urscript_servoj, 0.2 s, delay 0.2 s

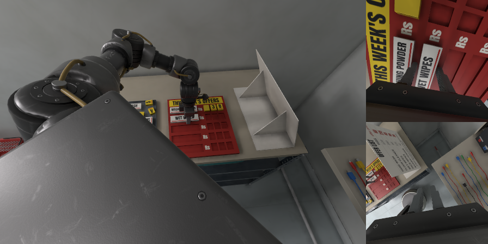R joints -55 147 68 82 -75 26 113, 624 -274 470, 23 19 -96, 47 -88 -6, 20. L joints 66 49 -96 97 -67 -19 -86, 452 353 30, 0 0 -100, -66 -75 0, 49. Torso joints 838. Base. Head 44 58. Camera 100 48 719, 38 37 -85, 70 -72 0
servoj([-0.9582, 2.5608, 1.1948, 1.4275, -1.3062, 0.4583, 1.9806]) # right
rq_move(208) # right
servoj([1.1437, 0.8471, -1.6726, 1.6903, -1.1708, -0.3246, -1.4954]) # left
rq_move(141) # left
set_torso([0.838])
set_base([0.000, 0.000, 0.0000])
set_head([0.7698, 1.0069])

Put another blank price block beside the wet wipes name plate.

servoj([-0.9574, 2.5598, 1.1955, 1.4297, -1.3065, 0.4578, 1.9818]) # right
servoj([1.1738, 0.8734, -1.6607, 1.7452, -1.2129, -0.3139, -1.4606]) # left
rq_move(146) # left
set_head([0.7674, 1.0062])
